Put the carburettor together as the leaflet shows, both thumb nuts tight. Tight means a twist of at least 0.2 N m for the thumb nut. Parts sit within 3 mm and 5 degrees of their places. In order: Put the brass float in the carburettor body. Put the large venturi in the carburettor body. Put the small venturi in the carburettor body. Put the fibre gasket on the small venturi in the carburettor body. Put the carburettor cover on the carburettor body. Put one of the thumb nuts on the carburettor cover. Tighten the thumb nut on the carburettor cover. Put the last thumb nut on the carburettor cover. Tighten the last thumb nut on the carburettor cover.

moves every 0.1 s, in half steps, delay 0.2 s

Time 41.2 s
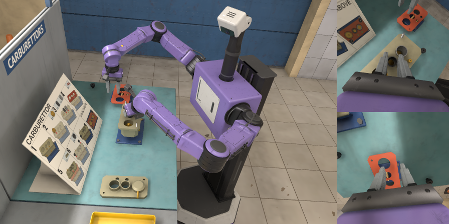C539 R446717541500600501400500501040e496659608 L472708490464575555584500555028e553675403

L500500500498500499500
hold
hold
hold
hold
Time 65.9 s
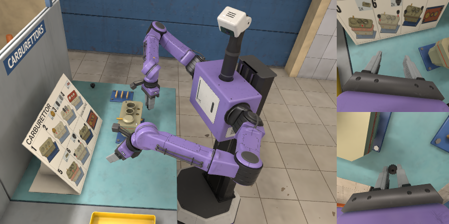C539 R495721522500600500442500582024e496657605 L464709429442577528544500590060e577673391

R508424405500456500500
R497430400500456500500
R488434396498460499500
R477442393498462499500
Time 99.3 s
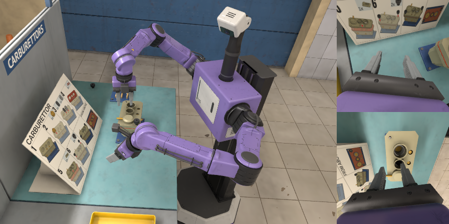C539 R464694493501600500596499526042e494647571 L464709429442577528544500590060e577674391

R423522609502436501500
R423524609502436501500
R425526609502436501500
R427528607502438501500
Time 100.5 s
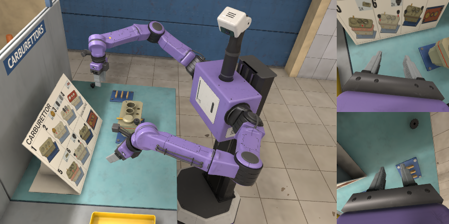C539 R427709550500600500518500598042e493657601 L464709428442577528544500590060e577674391

R440538599502448501500
R448534588502454501500
R460528567500464500500
R472520546500476500500
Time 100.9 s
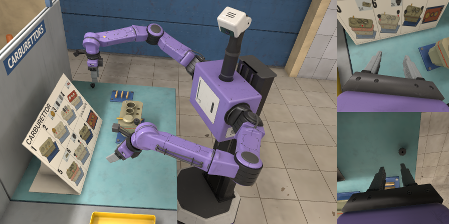C539 R416716567500600500487500599042e492662603 L464709429442577528544500590060e577674391

R485510524502486501500
R493502510
R499500502
hold
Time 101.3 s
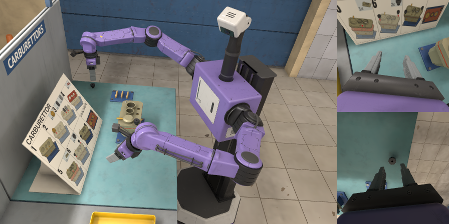C539 R412719574500600500476500597042e491663602 L464709429442577528544500590060e577674391

hold
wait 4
R497516498498500499500
R495532497
R493544495
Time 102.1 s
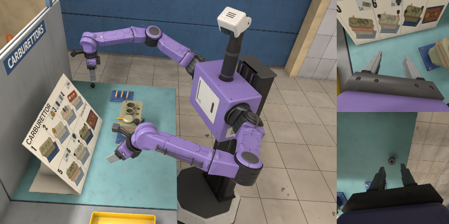C539 R412719573500600500476500597042e491664602 L464709428442577528544500590060e577674391

R495544497
R497538498
R500532497499498502500
R498528499
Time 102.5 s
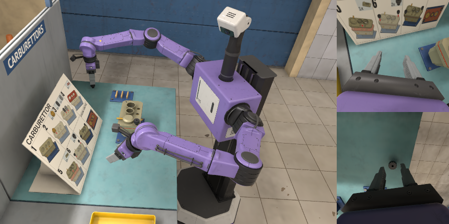C539 R411726573501600500476500597042e490667602 L464709428442577528544500590060e577674391

R498524499
R500518500
hold
hold
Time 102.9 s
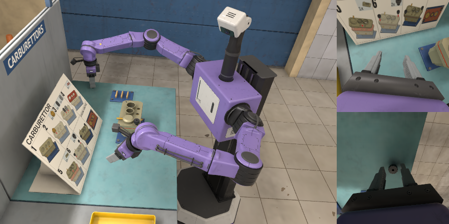C539 R411731573500600500475500597042e489669602 L464709428442577528544500590060e577674391

hold
R500498500500500500476
hold
hold
hold
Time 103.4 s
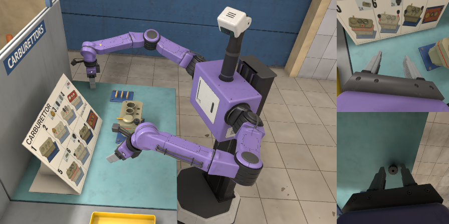C539 R411731573500600499475500597028e490669602 L464709428442577528544500590060e577674391

hold
hold
R500500500500500500490
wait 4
R501482498
R506464495500494500500
R521446481500482500500
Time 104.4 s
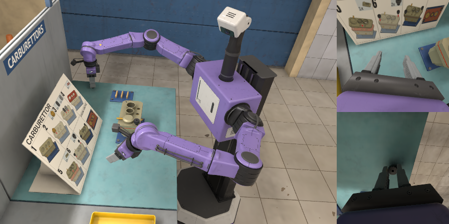C539 R411731573500600499475501597024e490669602 L464709428442577528544500590060e577674391

R539440462501466498500
R559436441500450500500
R572434426501440498500
R580436415498434499500
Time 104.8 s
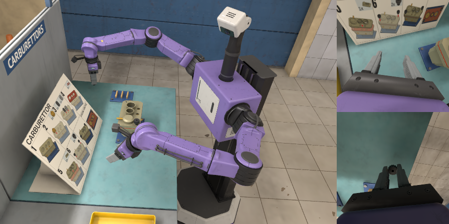C539 R416721567500600500459500591024e492663604 L464709429442577528544500590060e577674391

R585438408500432497500
R584442405500432497500
R585446404500432497500
R584450402500432497500
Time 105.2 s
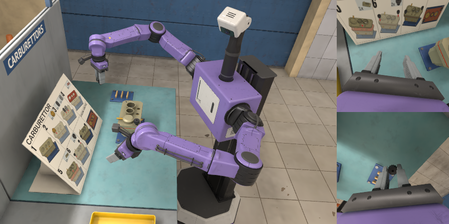C539 R430710552500600500427500568024e496657605 L464709429442577528544500590060e577674391

R583452400498432499500
R583456400500434500500
R583458397498436499500
R583462397498436499500
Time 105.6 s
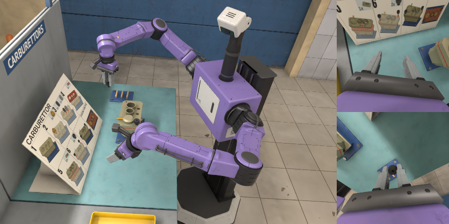C539 R445702535500600500406500534024e497651600 L464709429442577528544500590060e577674391

R583466397500436497500
R576474402500440500500
R568484414500446500500
R550496433498458499500
